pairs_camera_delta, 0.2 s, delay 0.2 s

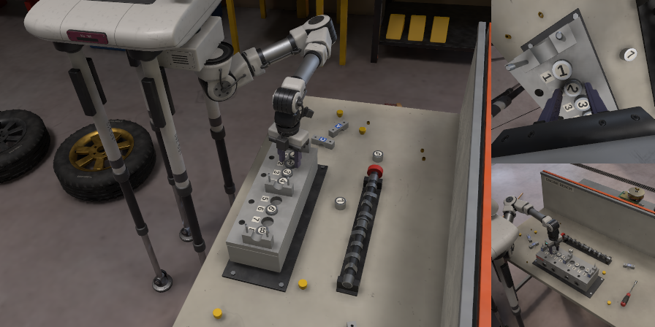R 134 -9 1524, 10 73 68, 82 33 -47, 44. Base. Camera 1997, -11 -73 -68

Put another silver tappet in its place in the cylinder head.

position x=+13 y=-55 z=-41 rotation rx=-0.2 ry=-0.3 rz=-0.3 grip=+10 | base forward=+0 left=+0 turn_left=+0.0
